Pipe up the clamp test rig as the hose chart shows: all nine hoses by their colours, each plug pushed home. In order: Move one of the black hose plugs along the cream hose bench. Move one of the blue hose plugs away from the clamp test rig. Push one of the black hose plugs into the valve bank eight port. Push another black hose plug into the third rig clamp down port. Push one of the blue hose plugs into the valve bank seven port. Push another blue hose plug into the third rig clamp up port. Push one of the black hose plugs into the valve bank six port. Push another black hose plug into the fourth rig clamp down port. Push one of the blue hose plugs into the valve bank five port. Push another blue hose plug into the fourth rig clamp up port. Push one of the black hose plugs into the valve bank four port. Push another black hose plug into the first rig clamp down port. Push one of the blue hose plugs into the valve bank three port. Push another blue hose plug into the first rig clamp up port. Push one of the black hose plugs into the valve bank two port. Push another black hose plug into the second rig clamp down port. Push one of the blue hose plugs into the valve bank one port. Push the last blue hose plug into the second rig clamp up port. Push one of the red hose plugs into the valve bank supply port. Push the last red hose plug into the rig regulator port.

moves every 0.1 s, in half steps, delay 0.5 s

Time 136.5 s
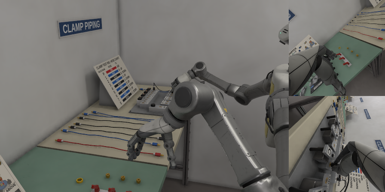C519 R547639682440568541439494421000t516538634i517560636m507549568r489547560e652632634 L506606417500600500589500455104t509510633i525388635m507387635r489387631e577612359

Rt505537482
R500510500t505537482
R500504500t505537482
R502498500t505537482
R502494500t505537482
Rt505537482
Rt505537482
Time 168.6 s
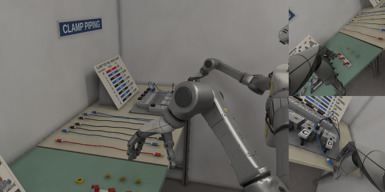C519 R586649702500600499417501555007t517534623i518567624m507547580r489543571e674619641 L506606417500600500589500455104t509510633i525388635m507387635r489387631e577612359

hold
hold
hold
Rt501504500i500497500
Rt501506500i500495500
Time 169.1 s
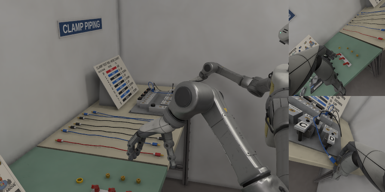C519 R586654703500600500417501556007t517534623i518567624m507547580r489543571e673621640 L506606417500600500589500455104t509510633i525388635m507387635r489387631e577612359

hold
Rt501506500i501495500
Rt501506500i501495500
Rt501506500i501495500
Rt500501500i500499500
Rt500503498i500497498r500500499
Rt500505497i500495497m500500497r500500497
hold
